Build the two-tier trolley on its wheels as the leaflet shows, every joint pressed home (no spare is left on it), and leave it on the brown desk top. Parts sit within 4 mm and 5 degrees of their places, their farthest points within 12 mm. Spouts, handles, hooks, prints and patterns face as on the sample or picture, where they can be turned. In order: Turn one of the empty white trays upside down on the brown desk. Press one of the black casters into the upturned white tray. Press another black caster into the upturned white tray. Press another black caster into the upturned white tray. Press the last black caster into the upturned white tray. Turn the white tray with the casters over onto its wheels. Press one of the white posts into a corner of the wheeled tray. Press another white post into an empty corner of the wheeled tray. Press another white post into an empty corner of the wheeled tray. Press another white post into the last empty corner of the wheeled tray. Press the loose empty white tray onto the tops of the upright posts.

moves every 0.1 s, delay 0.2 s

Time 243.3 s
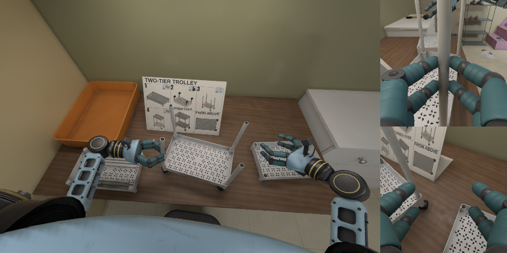C556 R578627313460550577589500546070t519457631i519543631m481543631r481457631e573613200 L474633306599515494494501400008t519512630i519488630m481488630r481512630e421615233 E508556

L500502499
L499502499500500499500
L496503500500500496500
L493503500500500494500
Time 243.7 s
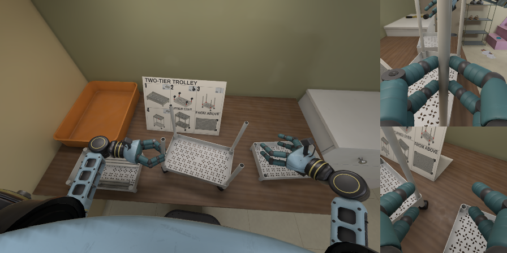C556 R578627313460550577589500546070t519457631i519543631m481543631r481457631e573613200 L475634306599515494494501400008t519512630i519488630m481488630r481512630e421615233 E508556

L491503500499500492500
L490503500499500492500
L491503500499500492500
L493504500499500494500
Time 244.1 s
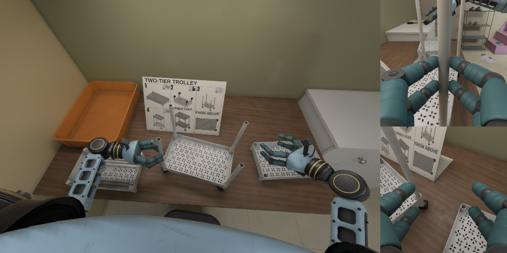C556 R578627313460550577589500546070t519457631i519543631m481543631r481457631e573613200 L473634306600508494494501400008t519512630i519488630m481488630r481512630e422616234 E508556

hold
hold
L499502499
L499502499500500500500
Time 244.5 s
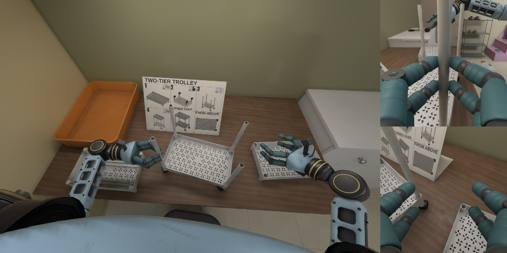C556 R578627313460550577589500546070t519457631i519543631m481543631r481457631e573613200 L471634306600501495495501400008t519512630i519488630m481488631r481512630e422616235 E508556

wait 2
L499503500t499486494i500525487m500525487r500475487
Lt499480490i500532480m500531480r500468480
L499506500i500532479m500532479r500467479
L499508500i500532479m500532479
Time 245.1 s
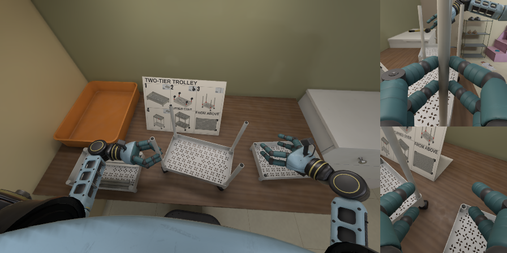C556 R578627313460550577589500546070t519457631i519543631m481543631r481457631e573613200 L470634306600501495495501400008t519512630i519488630m481488630r481512630e422616235 E508556

L499512500
L499515499
L499514500t500479488
L499512500
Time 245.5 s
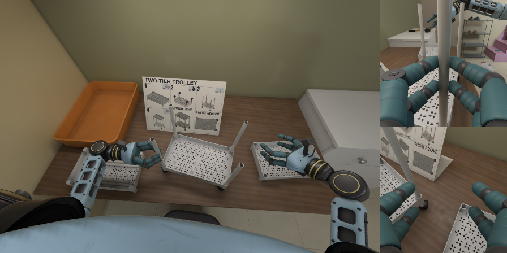C556 R578627313460550577589500546070t519457631i519543631m481543631r481457631e573613200 L470636307600501495495501400007t519512630i519488630m481488630r481512630e422616236 E508556

L499510500
L499509499
hold
hold
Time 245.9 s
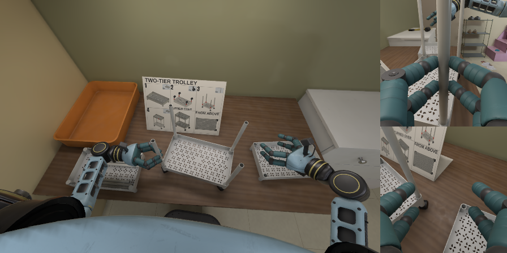C556 R578627313460550577589500546070t519457631i519543631m481543631r481457631e573613200 L470639307600500495495501400007t519512629i519488630m481488630r481512630e423616237 E508556

L499505500
hold
hold
L499502500
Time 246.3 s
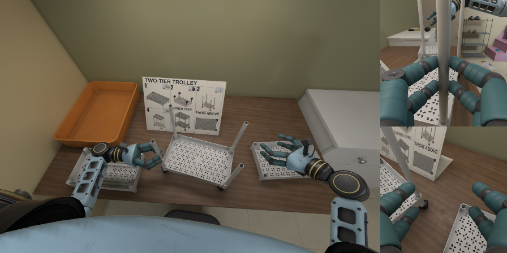C556 R578627313460550577589500546070t519457631i519543631m481543631r481457631e573613200 L470639307600500495495501400007t519512629i519488630m481488630r481512630e423617237 E508556

L499500500t500484493i500526486m500525486r500474486
Lt500495498i500509496m500509496r500491496
L499500500t500501500i500499500m500499500r500501500
Lt500503500i500497500m500497500r500503500
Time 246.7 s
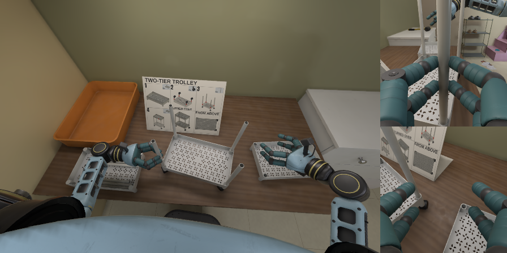C556 R578627313460550577589500546070t519457631i519543631m481543631r481457631e573613200 L470639306600501495495501400007t519512629i519488630m481488630r481512630e423616237 E508556

Lt500505500i500496500m500496500r500505500
Lt500508501i500492500m500492500r500508500
Lt500506501
hold
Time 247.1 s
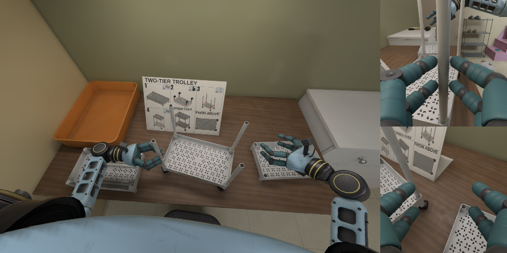C556 R578627313460550577589500546070t519457631i519543631m481543631r481457631e573613200 L470639306600501495495500400016t519517630i519484631m481484631r481516631e423616236 E508556

Li500498500
hold
L499499499
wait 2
Lt499501500
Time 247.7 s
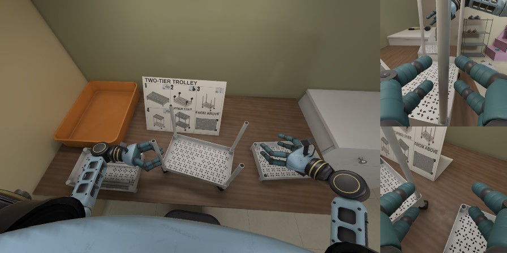C556 R578627313460550577589500546070t519457631i519543631m481543631r481457631e573613200 L470639306600501495495500400027t519521631i519478631m481478631r481522631e423616236 E508556

hold
Lt500501500
hold
R502501499500499499500t500513500i500488500m500488500r500512500 L493500500
R504502498499496496500 L482500500
R508505497498491492500t500512500i500488500m500488500r500512500 L471496504501499501500t500512500i500487500m500487500r500513500
R512507497497487489500t500512501i500488500m500488500r500512500 L464490509502497503500t500521500i500479500m500479500r500521500
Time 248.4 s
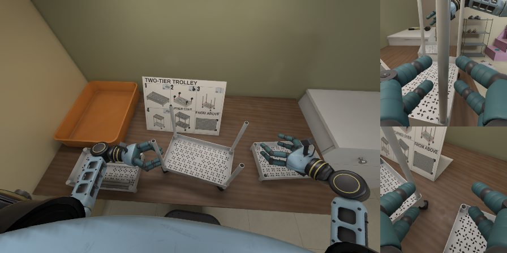C556 R578627313460550577589499546065t519460631i519541631m481541631r481459631e573613200 L470639306600501495495500400028t519522631i519478631m481478631r481522631e422616236 E508556

R515508496496484486500t500505501i500494500m500495500r500505500 L466480517503493507500
R517509496496483485500t500509498i500486497m500486497r500514497 L475469526505489511500
R518509495496483484500t500504500i500495500m500495500r500505500 L483461532506486514500
R518509495496483484500t500510497i500487496m500487496r500513496 L488457535506484515500r500502500
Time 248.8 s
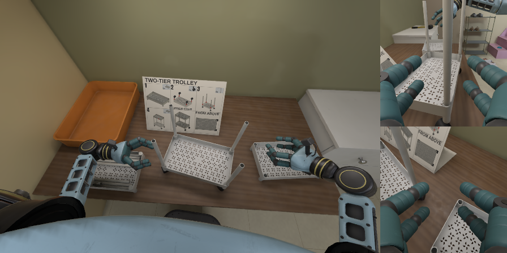C556 R582630312457557570582491557036t519475632i519527631m481527632r481473631e581612202 L459636309600504498498502400062t519540631i519462631m481462631r481538631e418615238 E508556

R518510494495483484500t500518494i500476490m500475490r500524490 L489456535506482515500e494496501
R519511494495483484500t500498501i500502501m500502501r500498501e526490512 L489457535505481513500
R520511493495484483500 L488458533503479511500
R522512492495484483500 L489461531501478509500
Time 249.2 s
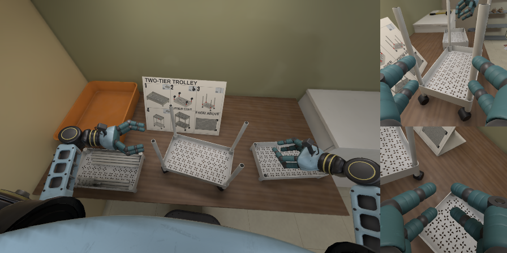C556 R587633310456567560568482571017t519483630i519517629m481516629r481484629e592608205 L454625319597519513511508401069t519543631i519458631m481457631r481543631e414613237 E508556

R524512491495485482500 L489464529500477507500
R525513490495485482500 L490467526499477505500
R527514489495486481500i500501500 L491470523497477503500
R528515488495486481500 L492474521495477502500
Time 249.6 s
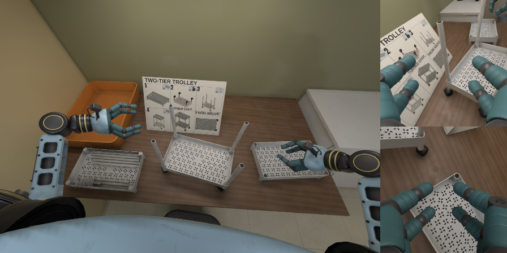C556 R595638307460579546547474585025t519479631i519520631m481520631r481480631e600605208 L450610332587533538535514408069t519543631i519457631m481457631r481543631e412612238 E508556

R530516486494487480500 L492477517493477500500
R531516486495487480500 L493481514491478498500
R533516485495488480500 L494486509491481496500
R533516485495488480500 L496490506493485496500
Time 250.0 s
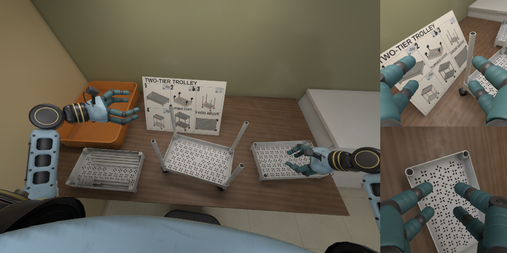C556 R604643304472589536526471592026t519479631i519521631m481521631r481479631e606600209 L447601341573538557558511419069t519543631i519457631m481457631r481543631e411611239 E508556

R531522485495489481500 L497494503495490497500
R528532487495489482500
R521537490497492486500
R513538493498495491500
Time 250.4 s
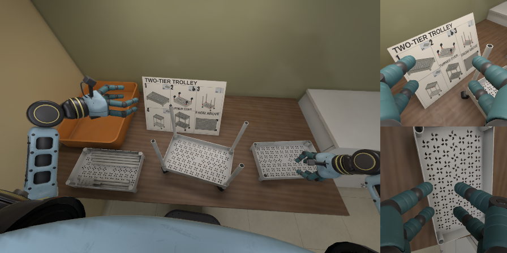C556 R616649299488595527506473596026t519479631i519521631m481521631r481479631e610595208 L445598344562541566572502431069t519543631i519457631m481457631r481543631e411611240 E508556

R505529496
R501517498
hold
hold
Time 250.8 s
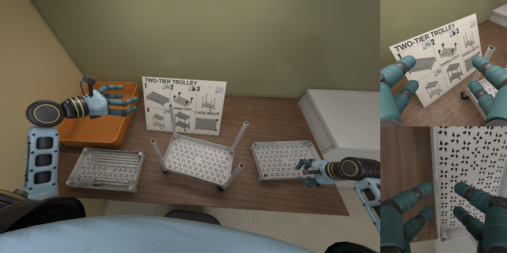C556 R622662296498597524496476597026t519479631i519521631m481521631r481479631e610595209 L445597344561541567574501432069t519543631i519457631m481457631r481543631e411612240 E508556

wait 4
L499500498
hold
hold
hold
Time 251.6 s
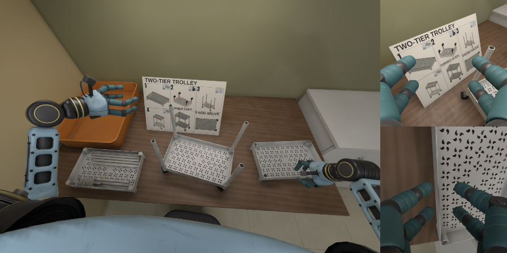C556 R622663296499597524496476597026t519479631i519521631m481521631r481479631e609596209 L445598344561541567574501432069t519543631i519457631m481457631r481543631e411612240 E508556

R500508500
R500517500
R500525500
R500528500
R500527499
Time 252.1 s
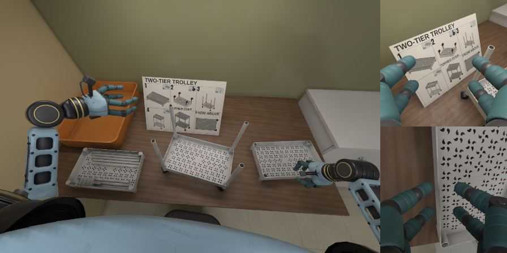C556 R622666296499597524496476597026t519479631i519521631m481521631r481479631e609597210 L445598344561541567574501432069t519543631i519457631m481457631r481543631e411612240 E508556

R499524499
R499515499
hold
R500502499
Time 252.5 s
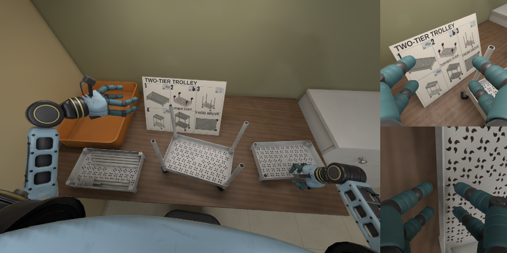C556 R622675297499597524496476597026t519479631i519521631m481521631r481479631e607600212 L445598344561541567574501432069t519543631i519457631m481457631r481543631e411612240 E508556

R500500499t500506500i500495500m500495500r500505500
hold
Rt500506500m500495500r500505500
Rt500506500i500495500m500495500r500505500
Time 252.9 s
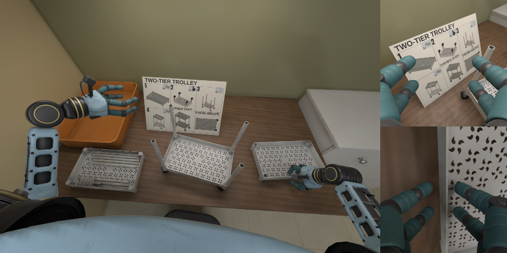C556 R622677296499597524496476597024t519480631i519520631m481520631r481480631e606600212 L445598344561541567574501432069t519543631i519457631m481457631r481543631e411612240 E508556

Rt500506500m500495500r500505500
Rt500506500i500496500m500495500r500505500
Rt500506499i500495500m500495500r500505500
Rt500506499m500495500r500505500
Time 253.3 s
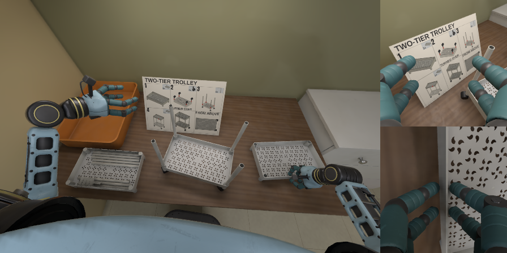C556 R622677296499597524496476597010t519489632i519514631m481514631r481486631e606600212 L445598344561541567574501432069t519543631i519457631m481457631r481543631e411612240 E508556

Ri500495500m500495500r500505500
Rt499500500i500495500m500499500r500505500
Rt499506497i500492496m500490495r500508496
R500495499t500518490i500475485m500474484r500524485
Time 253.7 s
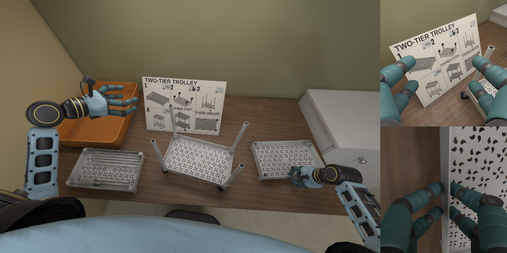C556 R622677296499597524496476597001t519494631i519510631m481510632r481492631e606600212 L445598344561541567574501432069t519543631i519457631m481457631r481543631e411612240 E508556

R500490499t500527481i500463471m500462470r500536470
R500481499t500529479i500460467m500460466r500538467
R499475499t500527480m500460466r500537468
R499473499t500526482i500460466r500536469
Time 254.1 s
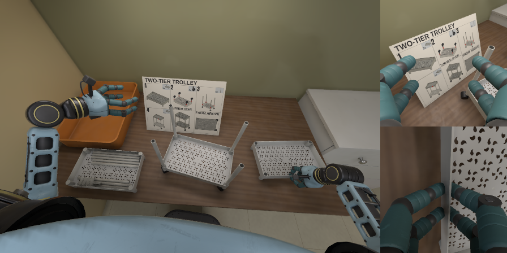C556 R622676296499597524496476597000t519496630i519508631m481508630r481495630e606600212 L445598344561541567574501432069t519543631i519457631m481457631r481543631e411612240 E508556

R499475499
R500483499
R500490500
hold
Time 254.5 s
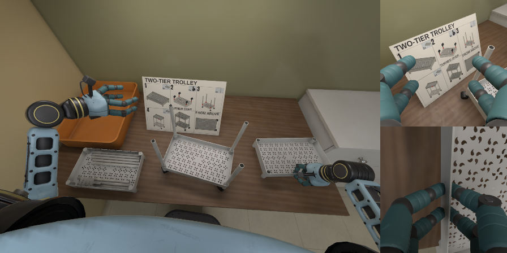C556 R622667296499597524496476597000t519496629i519508631m481508630r481496629e609597210 L445598344561541567574501432069t519543631i519457631m481457631r481543631e411612240 E508556

R499498500501499500500
R499499499
hold
hold
